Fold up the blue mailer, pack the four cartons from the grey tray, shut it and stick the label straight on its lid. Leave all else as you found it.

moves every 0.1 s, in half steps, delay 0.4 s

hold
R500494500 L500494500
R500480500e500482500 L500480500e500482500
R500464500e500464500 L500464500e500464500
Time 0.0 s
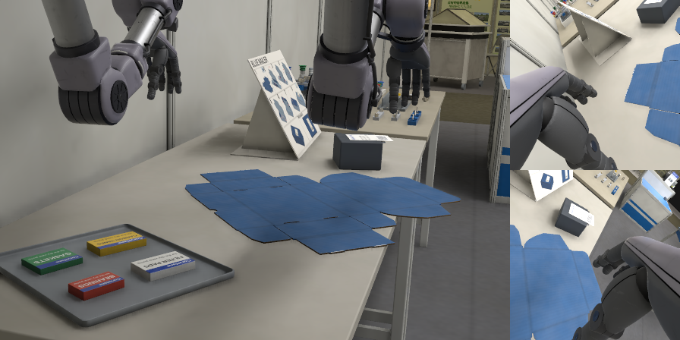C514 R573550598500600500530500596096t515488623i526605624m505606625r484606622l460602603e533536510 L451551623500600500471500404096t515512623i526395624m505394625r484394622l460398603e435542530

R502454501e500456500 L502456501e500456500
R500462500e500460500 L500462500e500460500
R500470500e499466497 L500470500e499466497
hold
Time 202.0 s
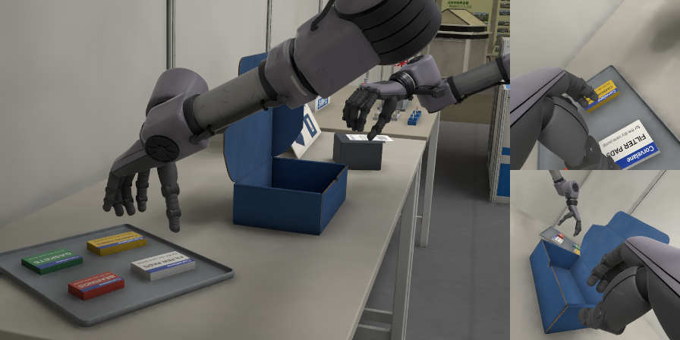C514 R562569622460587469431450448030t515524625i523570626m505569626r487569622l467571610e665512628 L464583503506600508567502426089t515505624i525401626m505401625r485401622l462405607e536503441

L511562505t500495500i500504500m500505500r500505500l501504501
L504550501t500495500i500504500m500505500r500505500l501503501
L503540499t500499500i500499500m500501500r500505500
L502522501t500489500i500505500m500502500
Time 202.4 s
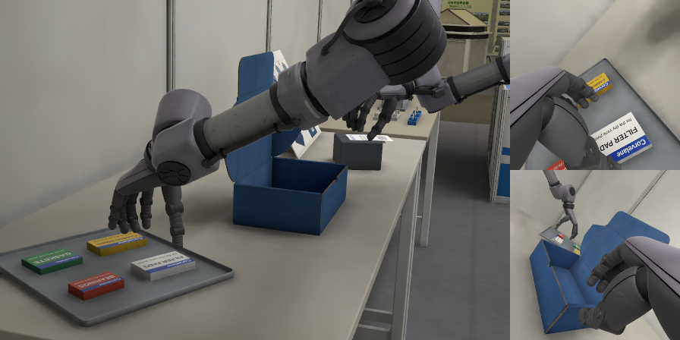C514 R562569622460587469431450448030t515524625i523570626m505569626r487569622l467571610e665512628 L466592504506600508567502426082t515502624i525405626m505404625r485404622l462408608e539509445

Lt500499500i500501500m500502500
Lt500498500m500501500
Lt500488500i500505500m500505500
L501502498t501479499i499510500m500507500r500505500l501504500
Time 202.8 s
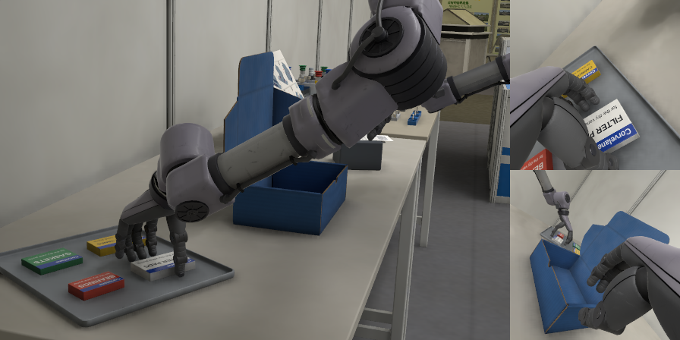C514 R562569622460587469431450448030t515524625i523570626m505569626r487569622l467571610e665512628 L467601504506600508567502426073t515496624i525409626m505409625r485409621l463411609e542517453

Lt501478498i499510500m500507500
L500502500500500500500t501481497i499510499m500508499r501508500l501507500
Lt501484497i499513499m500509499r501509500l502507500
Lm500510499r500503500l501507500
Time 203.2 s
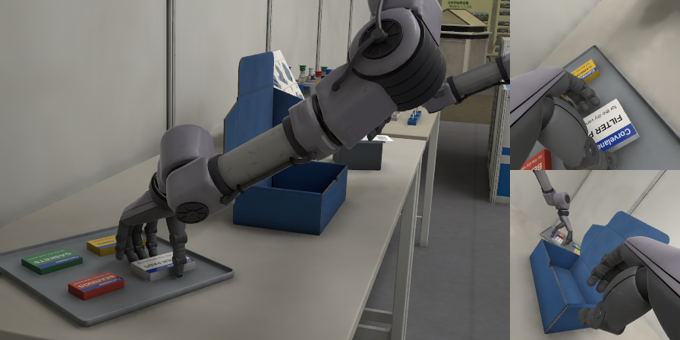C514 R562569622460587469431450448030t515524625i523570626m505569626r487569622l467571610e665512628 L467602504506600507567502426068t515494624i524411626m505410625r485411621l463412609e542518454

L502496501t501483497r500502500
L501484498m500507500
L499452497t501481497
L499426497
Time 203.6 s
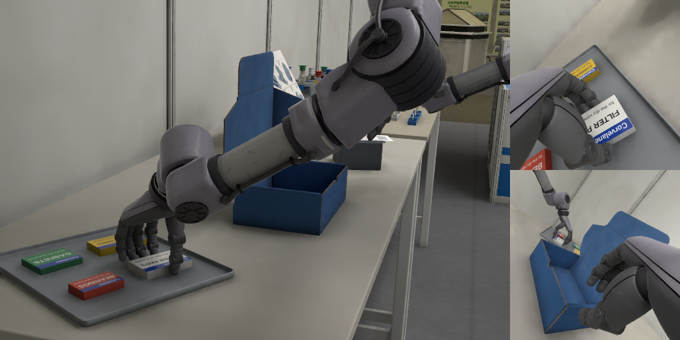C514 R562569622460587469431450448030t515524625i523570626m505569626r487569622l467571610e665512628 L467602504506600507567501426050t515483624i524418626m505417625r486418622l465421609e542518453

L501446498
L500480500
hold
hold
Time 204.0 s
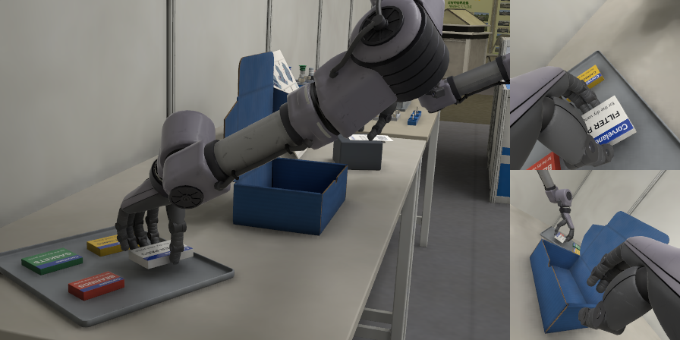C514 R562568622460587469431450448030t515524625i523570626m505569626r487569622l467571610e665512628 L467595504506600507567501426050t515483624i524419626m505418626r486417622l466423609e542514450

L520492513500516500500
L542482527499530502500
L550480530499534504500
L548478529499536504500t503481496
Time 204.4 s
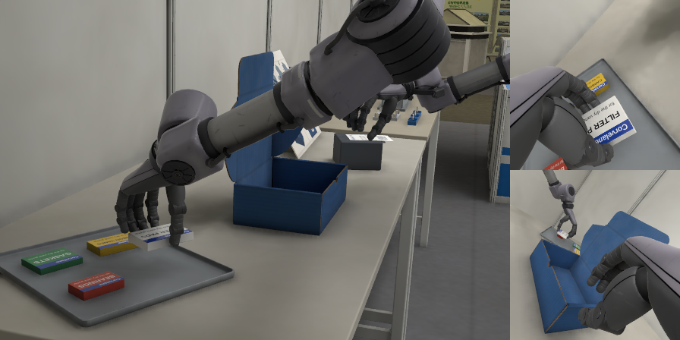C514 R562569622460587469431450448030t515524625i523570626m505569626r487569622l467571610e665512628 L467590504506600507567501426050t515483624i524419626m505418626r486417622l466423609e540509445

L548478529501538503500
L547478531501536503500
L549478532499536502500
L548478529499536502500
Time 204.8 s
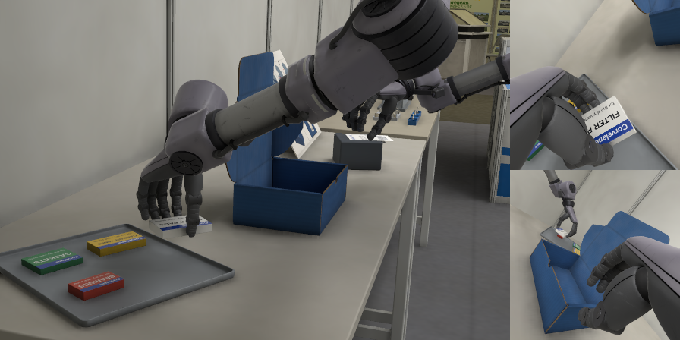C514 R562569622460587469431450448030t515524625i523570626m505569626r487569622l467571610e665512628 L476587509505600505550502413050t515483624i524419626m505418626r486417622l466423609e542507443

L545478530499536504500
L547478531499536504500
L549478532499536502500
L549478535499536502500
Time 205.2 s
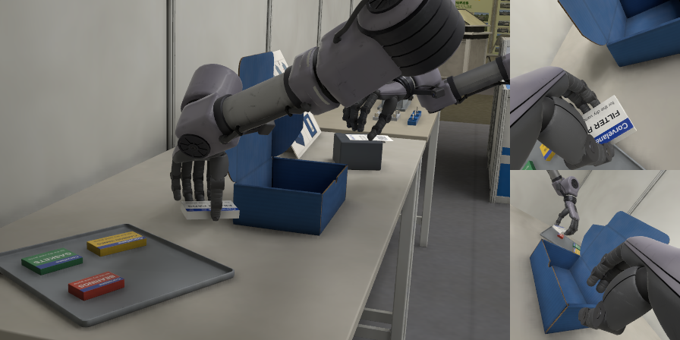C514 R562569622460587469431450448030t515524625i523570626m505569626r487569622l467571610e665512628 L486582516503600503524502403050t516483624i524418626m505418626r486417622l466423609e543506442

L550478545501536503500
L553480558499534502500
L549484575500524500500t501482497
L545488592500514500500
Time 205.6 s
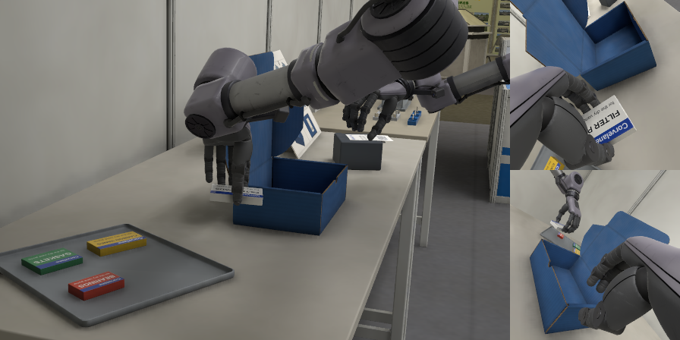C514 R562569622460587469431450448030t515524625i523570626m505569626r487569622l467571610e665512628 L497577522501600502496502400050t516483624i524418626m505418626r486417622l466423609e544507443

L540494600500506500500
L535496604
L531496602
L531498602501500498500
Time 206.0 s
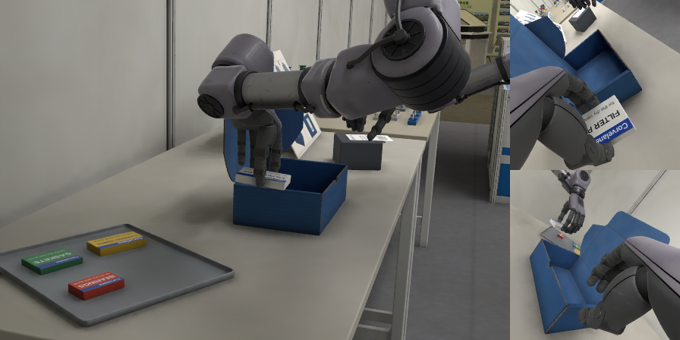C514 R562569622460587469431450448030t515524625i523570626m505569626r487569622l467571610e665512628 L506573534499600501476501403050t516483624i524418626m505418626r486417622l466423609e549517452

L531508599
L530522594499500497500
L520552568499500494500
L509580542498500492500
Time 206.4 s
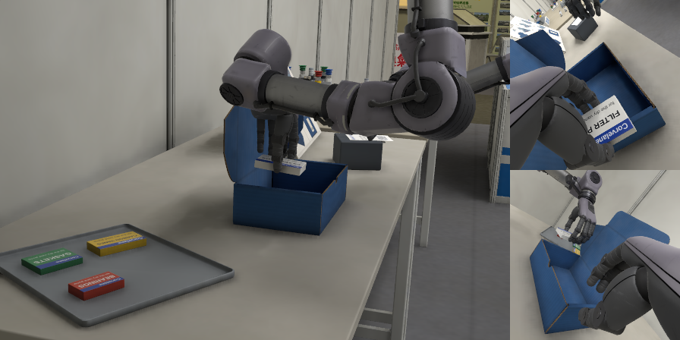C514 R562569622460587470431450448030t515524625i523570626m505569626r487569622l467571610e665512628 L515573559499600501473501404050t516483624i524418626m505418626r486417622l466423609e560533478

L502594516499500490500
L498596503498500492500
L497580501499500494500
L498556499
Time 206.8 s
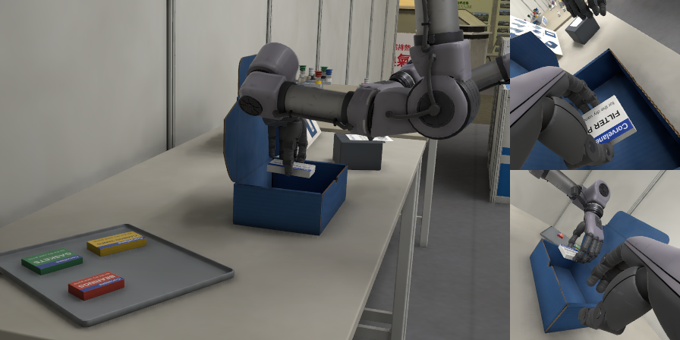C514 R562569622460587470431450448030t515524625i523570626m505569626r487569622l467571610e665512628 L520581577503600500473501404050t516483624i524418626m505418626r486417622l466423609e571537504

L498530499
hold
hold
hold
